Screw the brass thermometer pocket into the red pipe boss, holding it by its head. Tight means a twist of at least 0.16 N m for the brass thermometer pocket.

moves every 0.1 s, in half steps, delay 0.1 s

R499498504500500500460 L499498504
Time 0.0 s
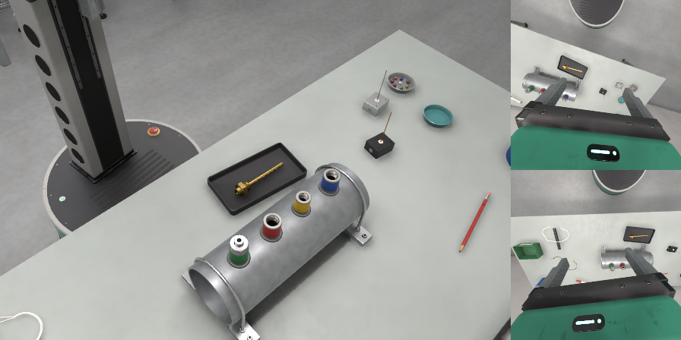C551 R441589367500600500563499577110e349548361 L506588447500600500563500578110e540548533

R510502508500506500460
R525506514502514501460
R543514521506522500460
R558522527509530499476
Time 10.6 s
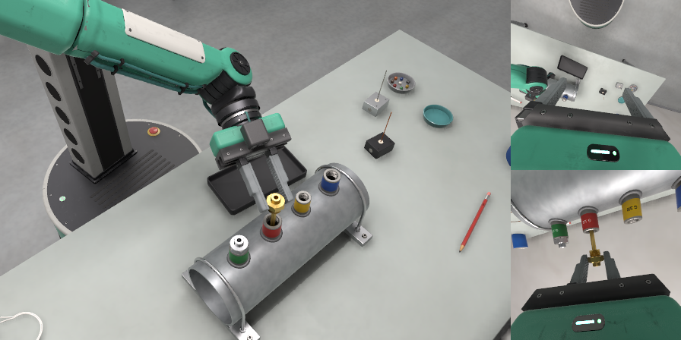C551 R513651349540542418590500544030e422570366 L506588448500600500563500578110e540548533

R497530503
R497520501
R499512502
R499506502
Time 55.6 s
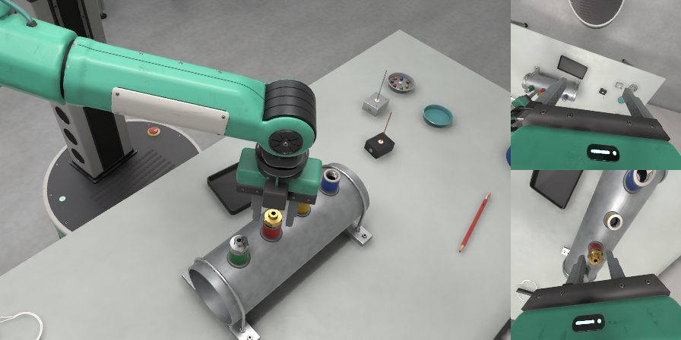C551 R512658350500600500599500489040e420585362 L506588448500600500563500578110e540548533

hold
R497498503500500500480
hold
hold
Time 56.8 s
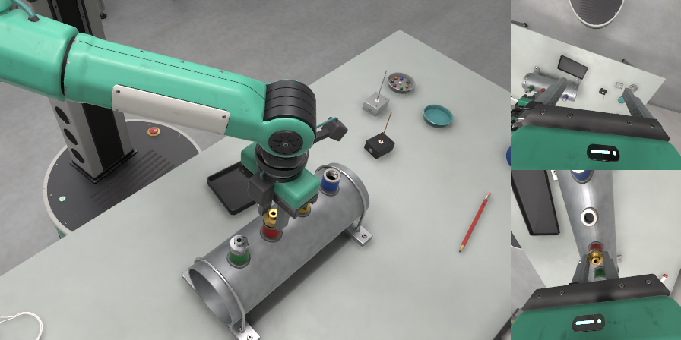C551 R512658351499600500560500420026e421583363 L506588447500600500563500578110e540548533

R499498502498612499500
R499498502498612499500
R499498502498614499500
R499498502498614499500
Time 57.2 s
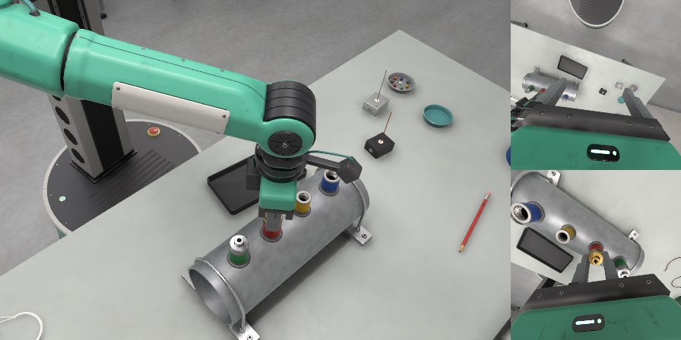C551 R512659351500600500481500402026e421582363 L506588448500600500563500578110e540548533

R499498502498612499500e508488507
R499498502498614499500
R497498501497612501500
R497498501497612501500
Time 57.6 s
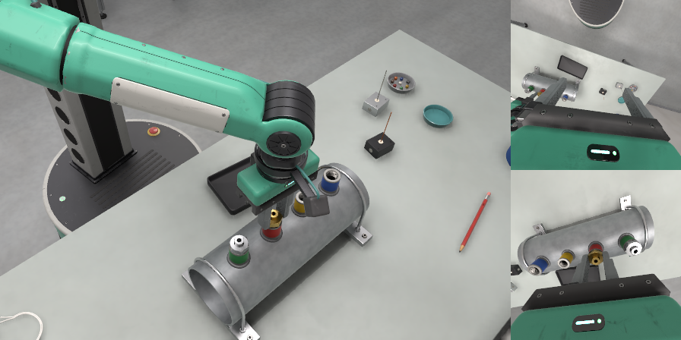C551 R512659351500600500409500458026e422579364 L506588448500600500563500578110e540548533

R497498501497612501500
R497498501499612502500
R497498501499612502500
R497498501499614502500e515488512
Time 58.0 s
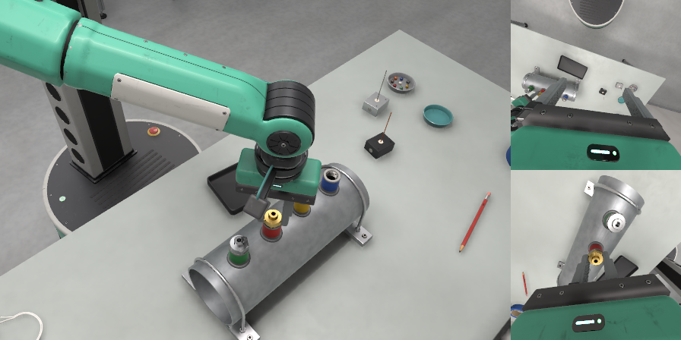C551 R512659351500600500408500538026e422577364 L506588448500600500563500578110e540548533

R497498501499614502500
R497498501499606502500
R497498501500566500500
R497498501500524500500
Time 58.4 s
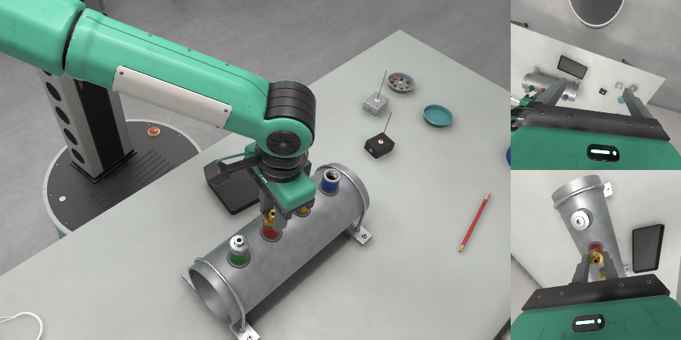C551 R512659351500600500454500589026e423574365 L506588448500600500563500578110e540549533

hold
hold
R497498501500500500514
hold
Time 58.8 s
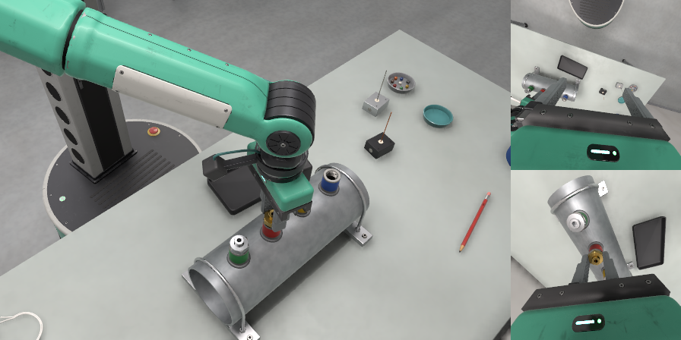C551 R512659351500600500456500590028e423574365 L506588448500600500563500578110e540548533

hold
hold
R499498502500492500500
R499498502500454500500
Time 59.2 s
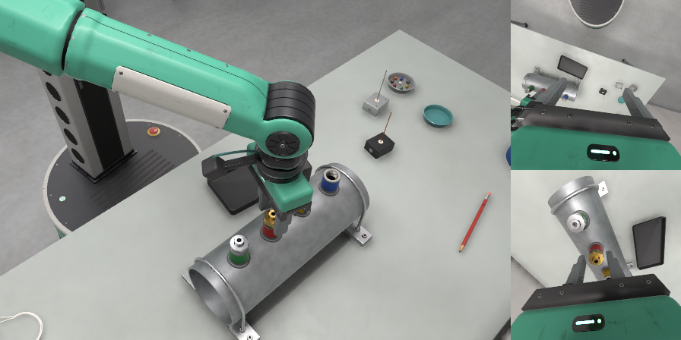C551 R512659350500600500454500589040e423574365 L506588448500600500563500578110e540548533

R499498502500412500500
R497498501500390500500
R497498501500388500500
R497498503500388500500
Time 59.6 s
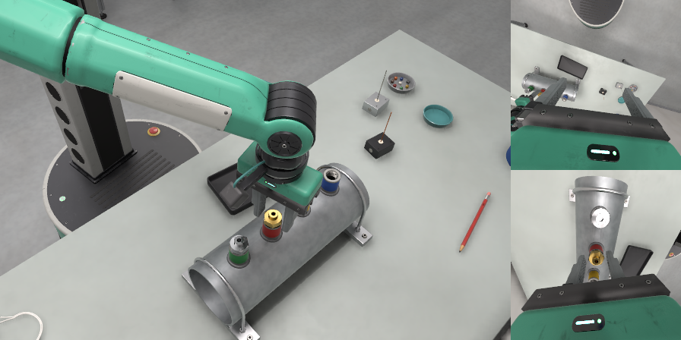C551 R512659350500600500411500545040e423576365 L506588448500600500563500578110e540549533

R497498503500388500500
R497498501500388500500e504510501
R499498502500388500500
R499496502500386500500
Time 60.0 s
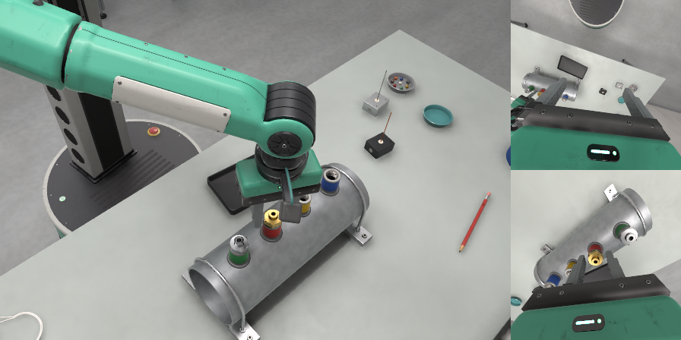C551 R512659350500600500411500454040e422579364 L506588448500600500563500578110e540548533

R499498502500388500500
R497498501501388498500
R497498503500386500500
R497496501500386500500
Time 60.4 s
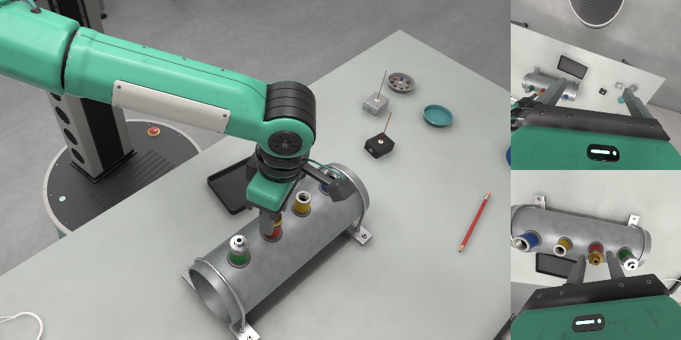C551 R512659350500600500474500403040e421581363 L506588448500600500563500578110e540548533

R499498502500388500500
R499498502500388500500e507510503
R497498501502386501500
R497498501502388501500
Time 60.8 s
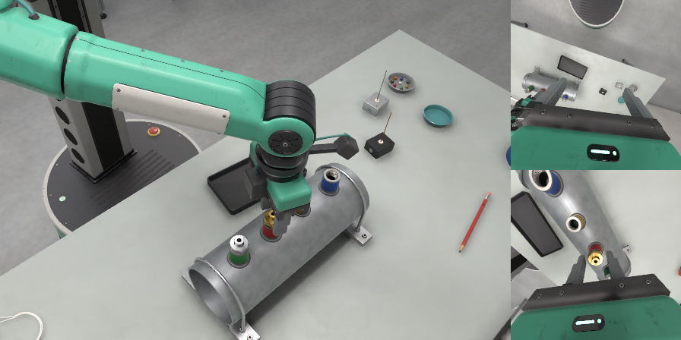C551 R512658351500600500555500416040e421583363 L506588448500600500563500578110e540548533

R497500501500388500500
R499498502500388500500
R499496502500394500500
R499498504500434500500
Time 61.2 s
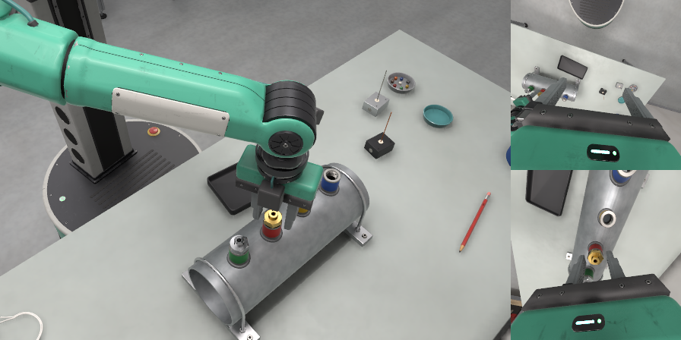C551 R512659350500600500599500483040e420585362 L506588448500600500563500578110e540548533

hold
R497498501
R497496501500500500476
hold
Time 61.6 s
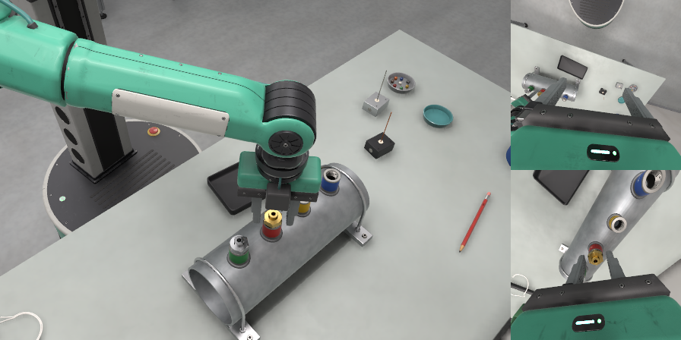C551 R512659350500600500600500493038e420586362 L506588448500600500563500578110e540548533

hold
hold
R499498502500508500500e510498506
R499498502500548500500e506494507
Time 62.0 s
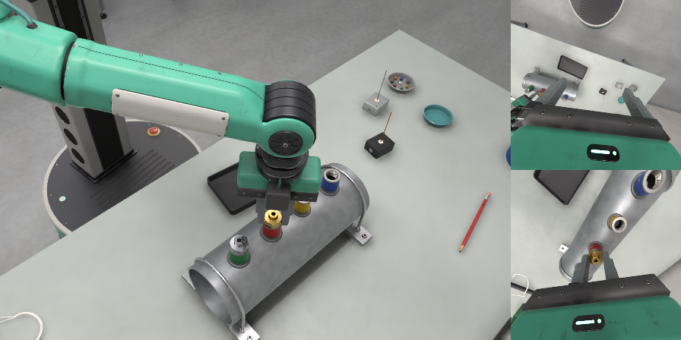C551 R512659350500600500600500491026e420585362 L506588447500600500563500578110e540548533

R499498502500588500500
R499498502500610500500
R499498502498614499500
R499498502498612499500
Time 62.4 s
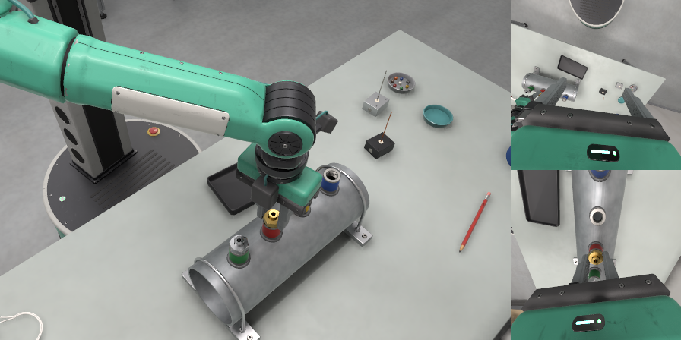C551 R512659350500600500575500434026e421584363 L506588448500600500563500578110e540548533

R499498502498612499500
R499498502498612499500e510492506
R499498502498614499500
R499498502498612499500
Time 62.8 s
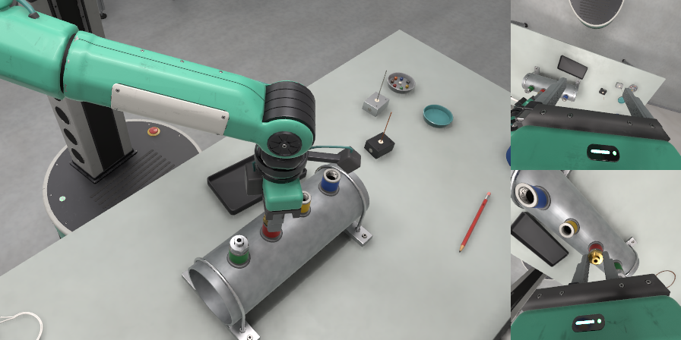C551 R511659351500600500492500400026e421582363 L506588448500600500563500578110e540548533

R500498500498612499500
R500498500498612499500
R500498500497612501500e514490509
R500498500497614501500
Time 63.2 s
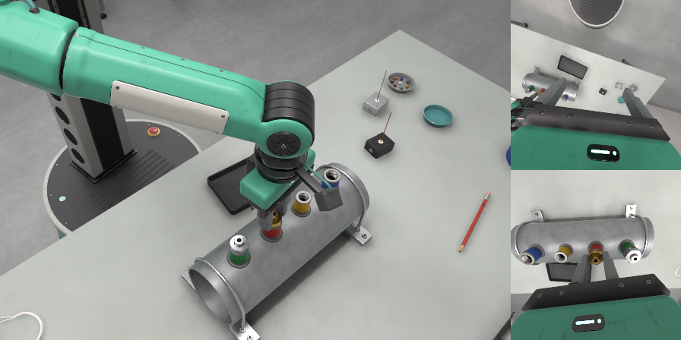C551 R512659351500600501427501432026e421581363 L506588448500600500563500578110e540548533

R500498500497612501500
R498498499497614501500
R498498499497612501500
R498498499497606501500
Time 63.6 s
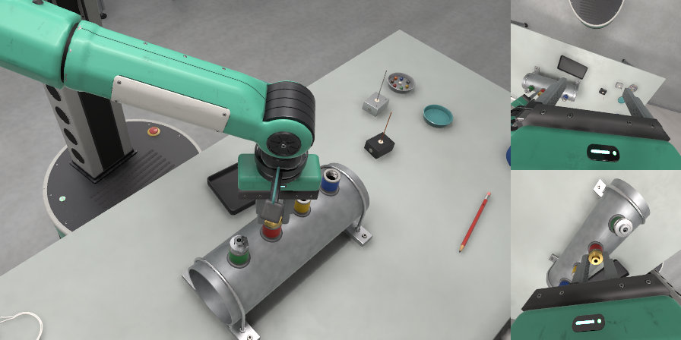C551 R512659351500600500402500519026e422578364 L506588448500600500563500578110e540548533

R498498499497596501500e515492510
R498498499500582500500
R498498499500570500500
R497498501497558501500
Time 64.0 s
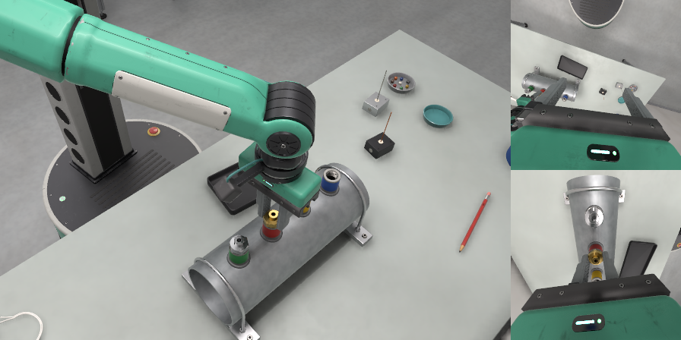C551 R512659351500600500427500569026e423576365 L506588448500600500563500578110e540549533

R497498501497546501500
R497498501500536500500
R497498501500528500500
R497498501500520500500
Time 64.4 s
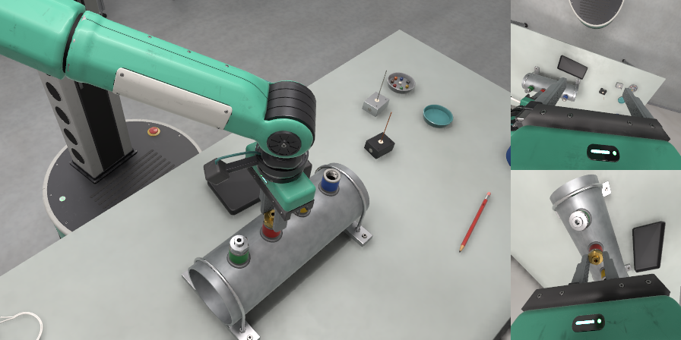C551 R512659351500600500454500589026e423575365 L506588448500600500563500578110e540548533

R497498501500514500500
hold
hold
R497498501500500500500
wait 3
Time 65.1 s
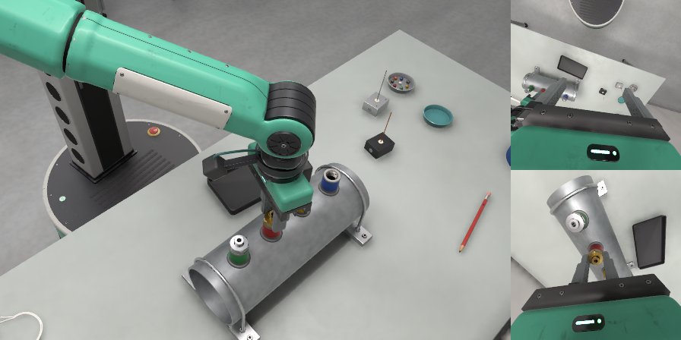C551 R512659351500600500457500590026e423575365 L506588448500600500563500578110e540548533

hold
R497498501500500500514
hold
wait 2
R499492504500500500530
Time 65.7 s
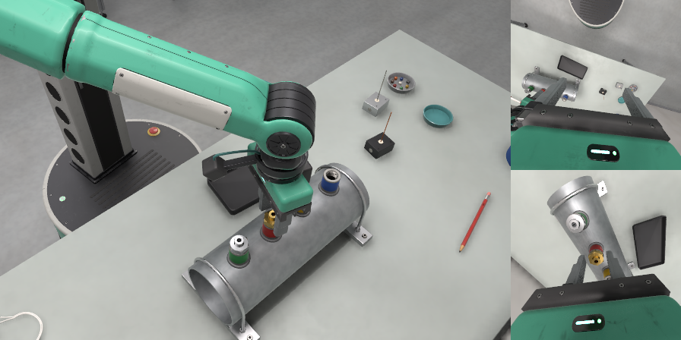C551 R512659350500600500457500590040e423575365 L506588448500600500563500578110e540548533

R499476504
R499456502
R497430501
R497412501
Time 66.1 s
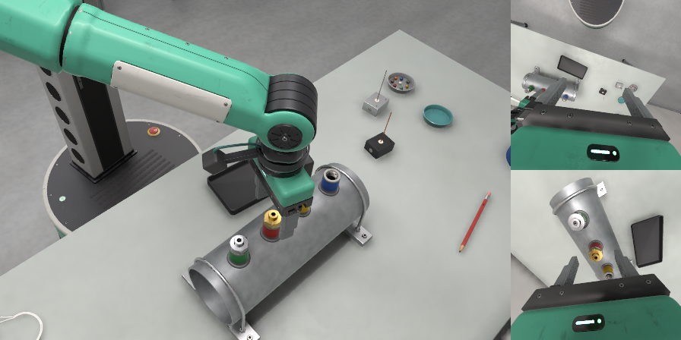C551 R512654351500600500457500590070e423572365 L506588447500600500563500578110e540548533

R497406501
R497412501
R497432501
R499456502
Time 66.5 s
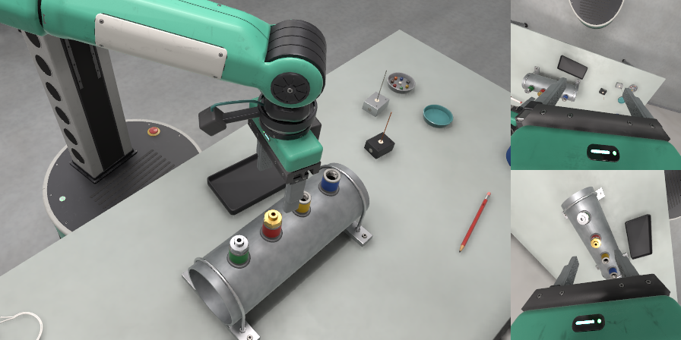C551 R512634351500600500457500590070e420562366 L506588448500600500563500578110e540548533

R497478501
hold
hold
hold
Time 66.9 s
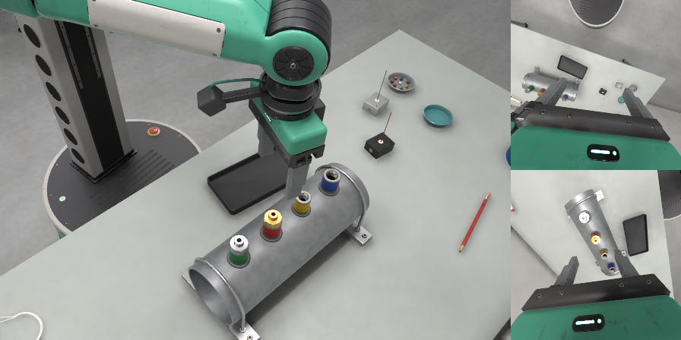C551 R512630351500600500457500590070e420561367 L506588448500600500563500578110e540549533

hold
hold
hold
hold
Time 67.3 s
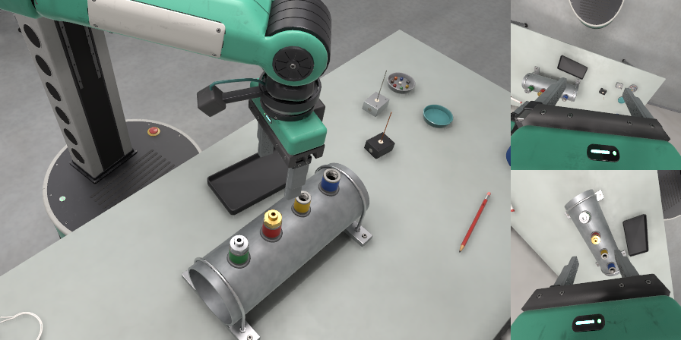C551 R512630351500600500457500590070e420561367 L506588448500600500563500578110e540548533

hold
hold
hold
hold
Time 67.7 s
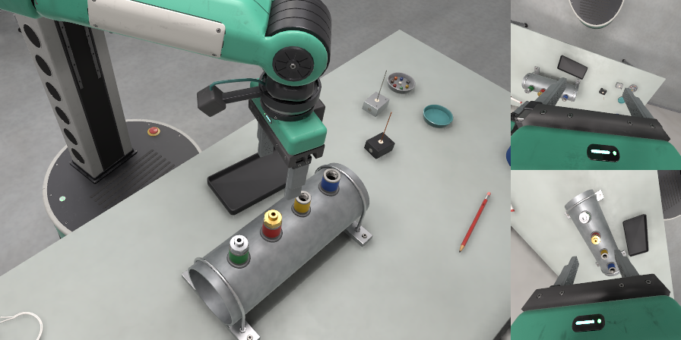C551 R512630351500600500457500590070e420561367 L506588448500600500563500578110e540548533

done
